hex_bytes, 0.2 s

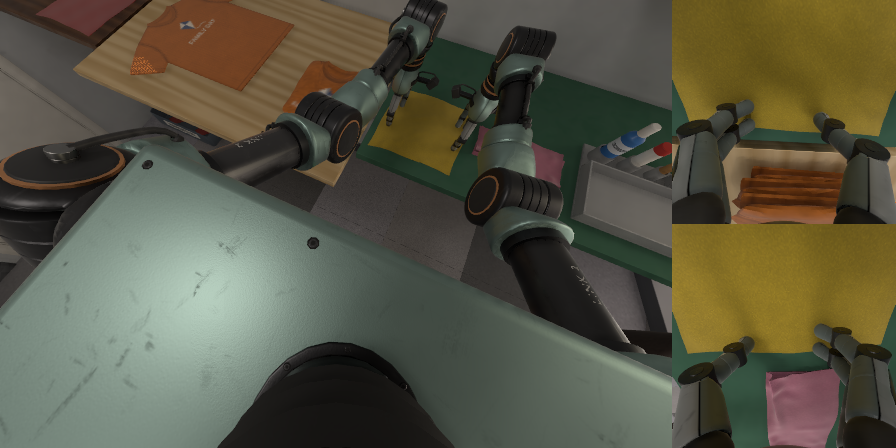R 359 541 450, 0 100 1, 43 -1 90, 66, tips 0 -42 146, 12 41 147, -12 41 147. L 177 540 538, 1 100 1, -43 1 -90, 65, tips 0 42 145, 12 -41 147, -12 -41 147. Base. Camera 563, 0 95 31, 100 0 0

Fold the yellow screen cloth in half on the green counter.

80380283680080080079B8008008008008008008008008007F780983D80080080079A800800800800800800800800800800800800
